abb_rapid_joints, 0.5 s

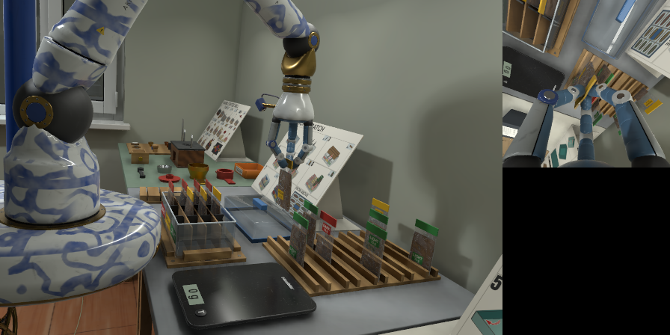R joints 6 22 33 101 -13 59 18, 490 183 210, 2 1 -100, 97 26 2, 4, tips 0 -11 146, 8 5 146, -9 5 146. Torso joints 513. Base. Camera 316 -609 367, 11 97 -21, 99 -10 9
MoveAbsJ [5.6,22.2,33.4,101.4,-13.4,58.5,17.6], vmax, fine, tool0;
g_MoveTo 4.3;
Set_thumb [0.0,-10.9,145.9];
Set_index [8.5,4.9,145.7];
Set_middle [-8.5,4.9,145.7];
Set_torso [513.5];
Set_base [0.0,0.0,0.0];

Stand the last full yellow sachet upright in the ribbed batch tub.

MoveAbsJ [6.5,10.1,35.8,111.3,-6.1,59.1,16.7], vmax, fine, tool0;
g_MoveTo 2.3;
Set_thumb [0.0,-10.7,145.8];
Set_index [7.5,3.9,145.7];
Set_middle [-8.0,4.4,145.5];
